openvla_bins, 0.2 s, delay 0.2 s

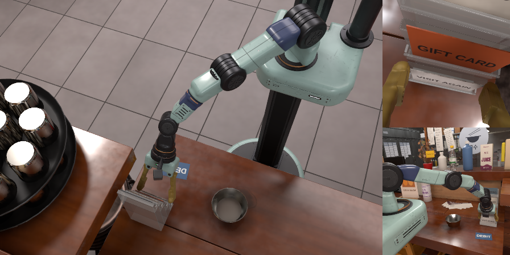R -100 183 1173, -19 86 47, -92 -32 22, 83. Camera 1167, -3 -50 -87

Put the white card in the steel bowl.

127 123 119 128 128 128 201
